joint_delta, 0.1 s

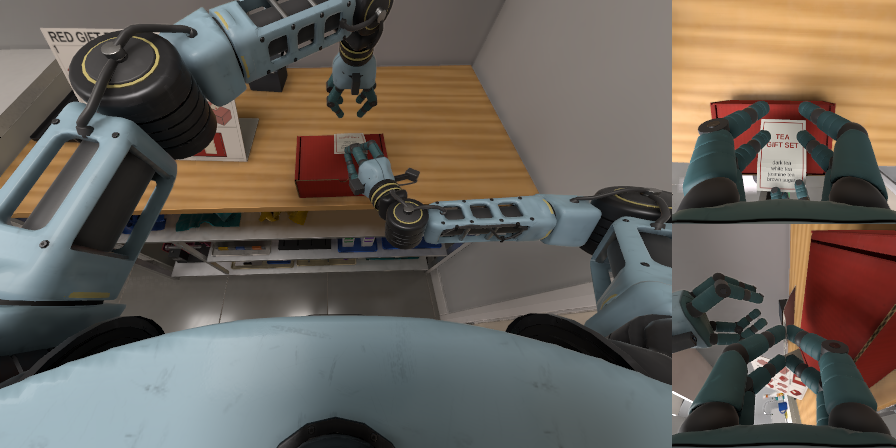R joints 65 47 -99 132 -24 -69 -82, 495 -49 981, 93 32 -17, -18 0 -98, 0, tips 19 -4 130, 19 7 132, -19 8 130, -19 -4 130. L joints 99 -4 -93 50 -95 83 -34, 608 -38 1015, 29 1 -96, 3 -100 0, 30, tips 19 23 131, 19 -23 131, -19 -23 131, -19 23 131. Torso joints 678. Base. Head 0 63. Camera 118 -2 1358, 46 0 -89, -1 -100 0

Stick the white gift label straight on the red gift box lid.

R501503500496507513502500t500509496i500486493m500490496r500510496 L495499497499498495500499t500500500i500500500m500500500r500500500 B500500500 E500500
